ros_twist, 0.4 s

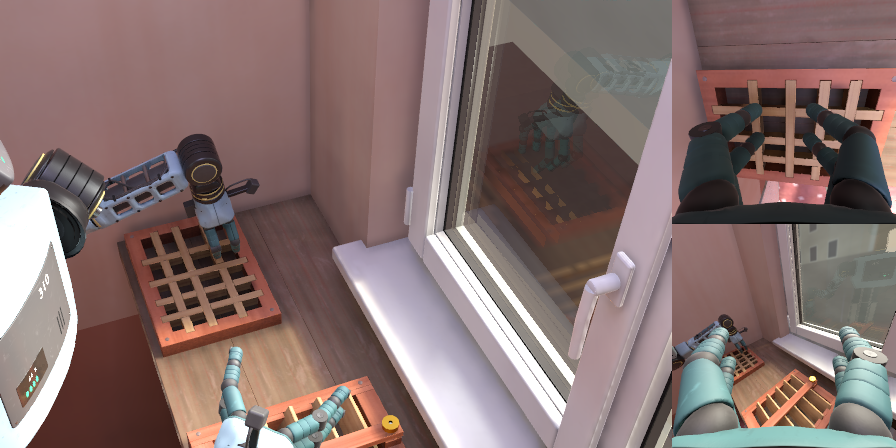R 447 -50 1220, 17 98 -7, 98 -17 -13, 112, tips 19 -66 131, 19 66 131, -19 66 131, -19 -66 131. L 206 529 881, 6 17 -98, 49 -86 -12, 45, tips 19 30 131, 19 -30 131, -19 -30 131, -19 30 131. Base. Camera 590 -692 2076, -10 73 -67, 99 15 1

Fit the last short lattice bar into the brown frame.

right_twist: {linear: {x: 0.000, y: -0.001, z: 0.000}, angular: {x: 0.00, y: 0.00, z: 0.00}}
right_gripper: {position: 0.112}
right_thumb: {thumb_x: 0.000, thumb_y: 0.000, thumb_z: 0.000}
right_index: {index_x: 0.000, index_y: 0.000, index_z: 0.000}
right_middle: {middle_x: 0.000, middle_y: 0.000, middle_z: 0.000}
right_ring: {ring_x: 0.000, ring_y: 0.000, ring_z: 0.000}
left_twist: {linear: {x: 0.011, y: 0.022, z: 0.032}, angular: {x: 0.58, y: -0.28, z: 0.00}}
left_gripper: {position: 0.045}
left_thumb: {thumb_x: 0.000, thumb_y: 0.000, thumb_z: 0.000}
left_index: {index_x: 0.000, index_y: 0.000, index_z: 0.000}
left_middle: {middle_x: 0.000, middle_y: 0.000, middle_z: 0.000}
left_ring: {ring_x: 0.000, ring_y: 0.000, ring_z: 0.000}
cmd_vel: {linear: {x: 0.000, y: 0.000}, angular: {z: 0.000}}
